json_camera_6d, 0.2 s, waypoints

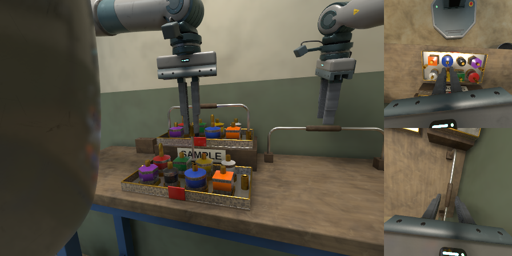R 400 -32 540, 12 93 35, 32 -37 87, 46. L -1 0 435, 6 98 20, -99 3 16, 11. Camera 256, -6 -98 -20
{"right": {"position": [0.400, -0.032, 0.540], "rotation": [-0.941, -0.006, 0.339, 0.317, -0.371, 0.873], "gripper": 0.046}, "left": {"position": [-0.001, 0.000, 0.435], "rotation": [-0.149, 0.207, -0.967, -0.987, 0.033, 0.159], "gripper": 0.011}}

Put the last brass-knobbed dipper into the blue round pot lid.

{"right": {"position": [0.399, -0.033, 0.540], "rotation": [-0.941, -0.006, 0.339, 0.317, -0.370, 0.873], "gripper": 0.045}, "left": {"position": [0.002, 0.004, 0.433], "rotation": [-0.150, 0.205, -0.967, -0.986, 0.036, 0.161], "gripper": 0.000}}
